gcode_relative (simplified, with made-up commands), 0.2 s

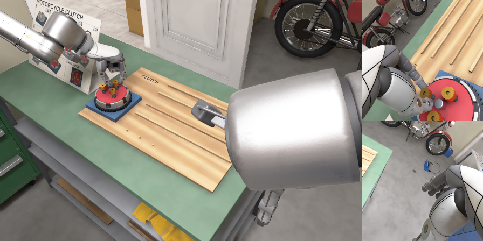R 535 -317 304, 0 0 -100, 100 0 0, 104, tips 9 -10 133, 25 112 135, 7 113 135, -11 113 131. L 599 332 90, 0 1 -100, -97 25 0, 8, tips 16 -33 134, 17 -67 135, 7 -48 70, -11 -45 61. Camera 283 -391 659, 45 55 -71, 76 -65 -2

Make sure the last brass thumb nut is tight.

T1 G91 G1 X0.0 Y0.1 Z0.0
T2 G91 G1 X0.0 Y0.1 Z0.0 A0.0 B0.0 C0.0 S13.4
T2 M100 (thumb) -1.1 6.5 -0.9
T2 M100 (index) -0.9 -5.5 0.0
T2 M100 (middle) 0.1 0.3 2.5
T2 M100 (ring) 0.0 1.0 2.9
